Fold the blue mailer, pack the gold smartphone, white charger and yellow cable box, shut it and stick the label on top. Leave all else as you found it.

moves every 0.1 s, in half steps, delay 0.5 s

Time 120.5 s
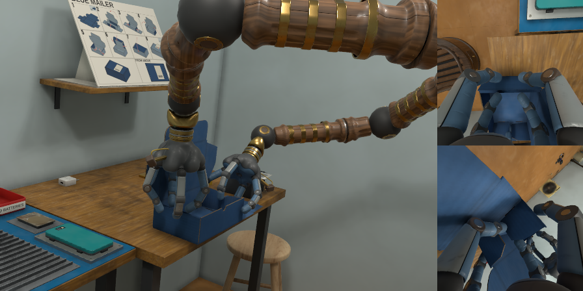C512 R514614588459561433468421448029t500477677i577500679m500526676r411501680e645548640 L482604539501600503402501479053t500537679i537500679m505465675r466503675e494489444

hold
Lm493494503r494499502
hold
Ri504500500r499500500 Lm493494502r495499501
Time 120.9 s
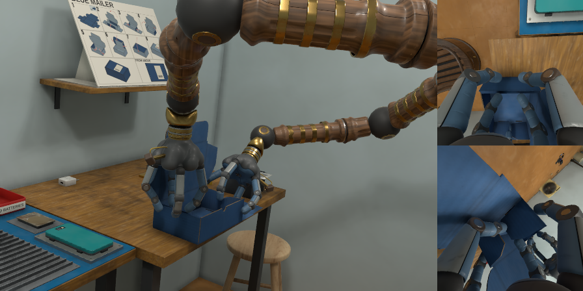C512 R514615588459561433468421448029t500477677i578499679m500526676r412500680e645549640 L481603538501600502402501479055t500537679i537500679m501462679r463499679e494487444

L501522497r495500501
Ri504500500 Lm494494502
Ri504500499 Lr495500501
Ri504500499 Lm494495502r496501501
Ri503500500
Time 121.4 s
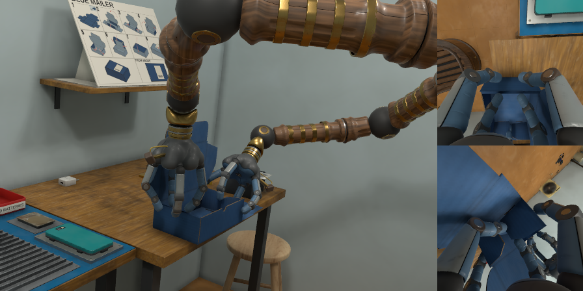C512 R514614588459561433468421448029t500477677i578499679m500526676r411499680e645549640 L481603538501600502402501479056t500537679i537500679m499462680r462498681e494486444

Rr499500500 Lr496501501
Lm495495502
Ri501500500 Lr497502501
Ri502500500r498500500
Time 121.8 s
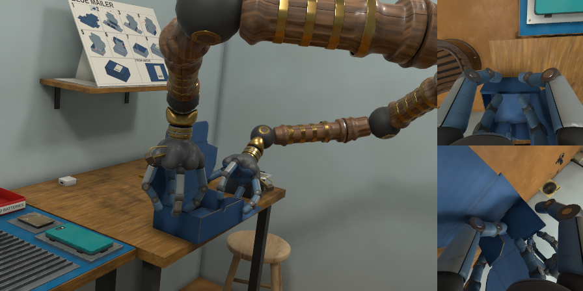C512 R514614588459561433468421448029t500477677i582499679m500526676r410499680e645548640 L481603538501600502402501479056t500537679i537500679m499462679r461498680e494486444

Ri502501500r497501500
Ri503501500r497501499
Rr496501499 Lm495495503r497502501
R504498503i507500500r492500499
R509494511i507500500r493500500 Lr498503501
R517484523i507500500r494500500
R526470534i506500500r494500500 Lr498503502
R534458541503498501500i506500500
